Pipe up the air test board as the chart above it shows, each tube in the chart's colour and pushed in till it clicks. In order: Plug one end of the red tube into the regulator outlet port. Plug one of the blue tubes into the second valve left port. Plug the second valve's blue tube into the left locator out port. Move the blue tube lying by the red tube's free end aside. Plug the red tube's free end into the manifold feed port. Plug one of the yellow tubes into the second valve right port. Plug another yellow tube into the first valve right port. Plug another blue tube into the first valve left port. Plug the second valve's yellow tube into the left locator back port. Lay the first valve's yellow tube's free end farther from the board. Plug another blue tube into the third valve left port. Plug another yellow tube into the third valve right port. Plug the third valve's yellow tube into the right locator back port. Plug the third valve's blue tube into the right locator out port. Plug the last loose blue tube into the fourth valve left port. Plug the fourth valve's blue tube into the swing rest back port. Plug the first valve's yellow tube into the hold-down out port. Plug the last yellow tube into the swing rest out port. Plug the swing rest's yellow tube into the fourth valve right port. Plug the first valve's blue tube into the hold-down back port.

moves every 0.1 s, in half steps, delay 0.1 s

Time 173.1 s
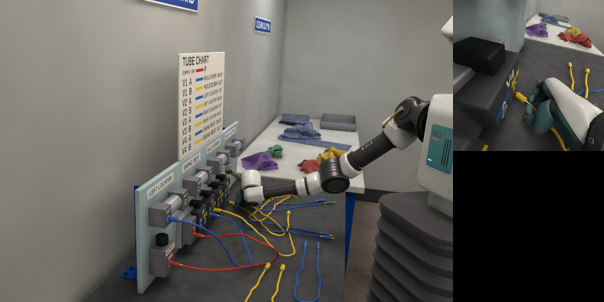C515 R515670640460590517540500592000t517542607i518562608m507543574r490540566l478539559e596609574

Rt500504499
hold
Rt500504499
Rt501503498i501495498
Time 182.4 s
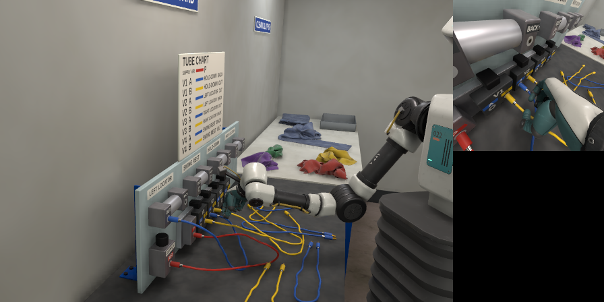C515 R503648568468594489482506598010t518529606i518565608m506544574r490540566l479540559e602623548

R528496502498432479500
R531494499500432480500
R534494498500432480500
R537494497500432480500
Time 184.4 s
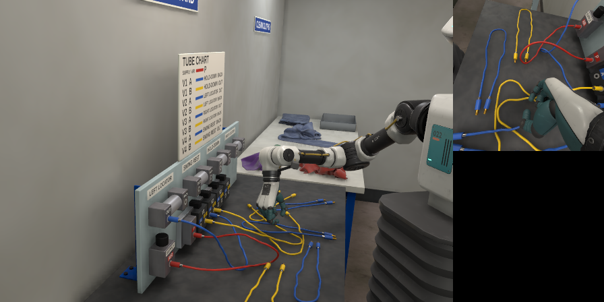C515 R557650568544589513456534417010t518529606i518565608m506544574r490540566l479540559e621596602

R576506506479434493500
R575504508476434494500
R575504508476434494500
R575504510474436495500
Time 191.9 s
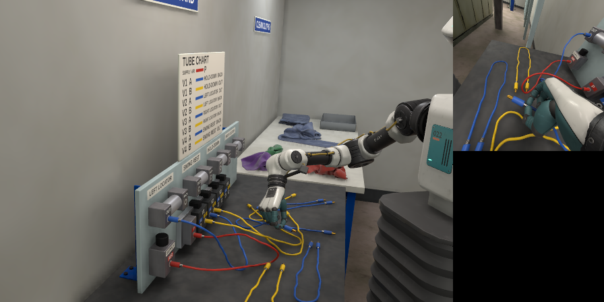C515 R544646546525594477430501428000t517538606i519553608m506545563r490543556l478542551e624598601

R434478485498552505500t505525481
R438480492498552505500
R441484495497552507500
R445488499497554507500
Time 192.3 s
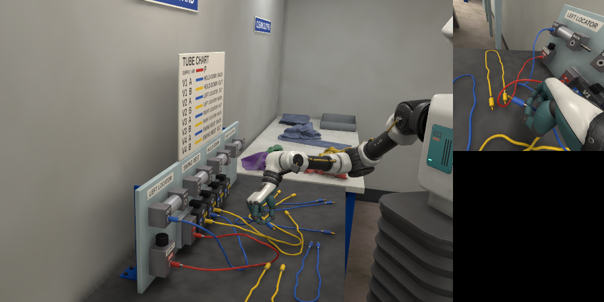C515 R532643544514594469411497454000t517538607i519553608m506545563r490543556l478542551e623606595

R449490501499554506500
R455494506500554504500
R459498508498552504500
R462500511498552505500
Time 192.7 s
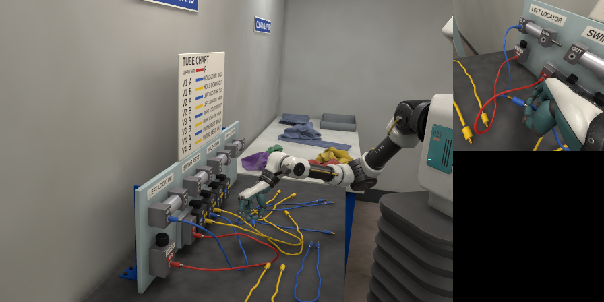C515 R522642545497594465401493489000t517538607i519553608m506545563r490543556l478542551e623616584

R467500516499552506500
R470502517500554504500
R473502516500554504500
R476504515500554504500
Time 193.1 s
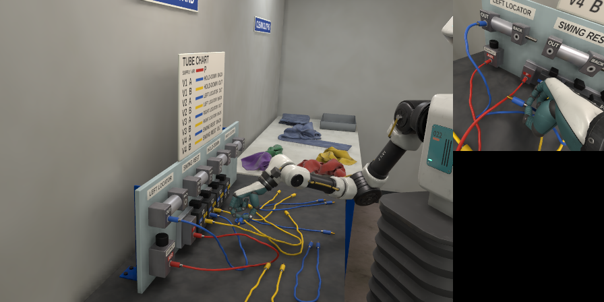C515 R513642549480592468405490530000t516538607i519553608m506545563r490543556l478542551e623623570

R477504516500554504500
R481506513501552503500
R482508511501554503500
R485510509502554501500
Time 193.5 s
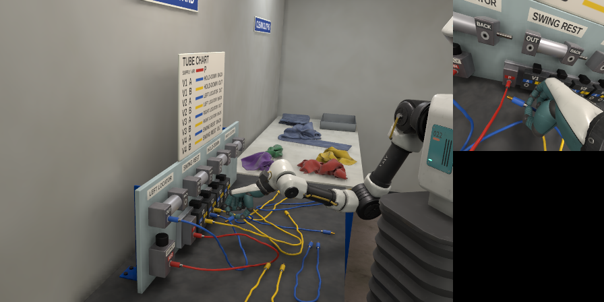C515 R508643552467592477422488562000t516538607i519553608m506545563r490543556l478542551e620628556

R488512508502554501500
R491514505501552498500
R495516502501552498500
R498518499502554496500
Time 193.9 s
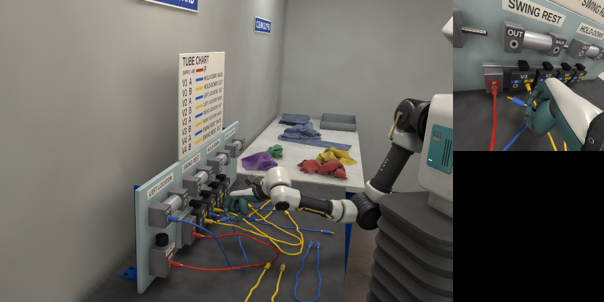C515 R506646554462592490450488586000t516538607i519553608m506545563r490543556l478542551e614629542

R499518497503554497500
R500516496505554498500
R497516497506554501500
R493518497508552501500
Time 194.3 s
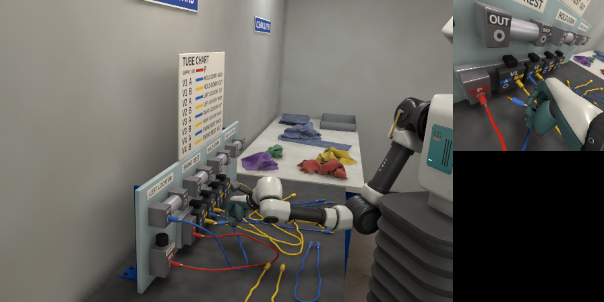C515 R505650555462592507484486598000t516538607i519552608m506545563r490543556l478542551e607626531

R486520498510550502500
R478520501509538504500
R473518505507524503500
R480512506504512502500
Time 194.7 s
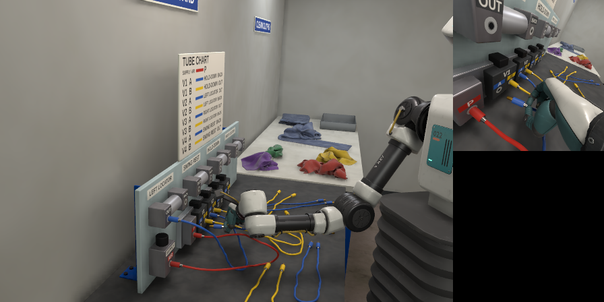C515 R502655555464591522510481598000t516538607i519552608m506545563r490543556l478542551e596620526

R488506503
hold
R500498500500500500500
hold
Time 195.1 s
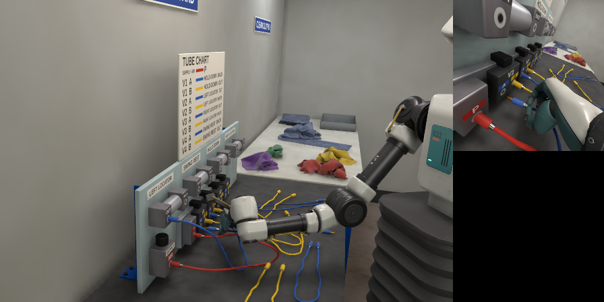C515 R499656556464590524513480597000t516538607i519552608m506545563r490543556l478542551e593618526

R501496498
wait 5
R504496500
hold
R504496500
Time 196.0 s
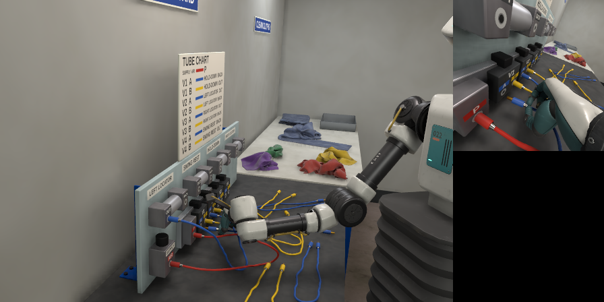C515 R499656556465590524513480597000t516538607i519552608m506545563r490543556l478542551e593618526

hold
hold
R503494499500508500500
R503494497500514500500
R502494496501518498500
